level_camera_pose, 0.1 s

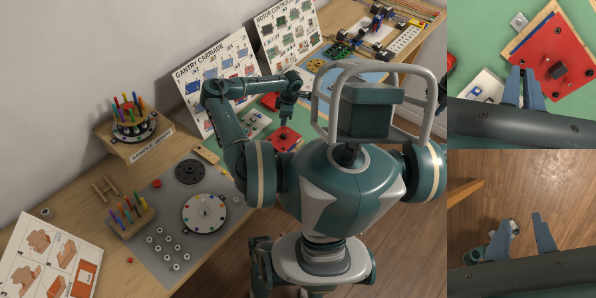R 809 971 956, -1 100 0, 96 1 -27, 30. L 235 1013 944, -1 100 1, -18 1 -98, 7. Base. Camera 1946, 0 78 62, 100 0 0
R702743489499600500596501473030 L559753486499600501482501402007 B500500500

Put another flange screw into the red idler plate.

L560755486499600501482501402000
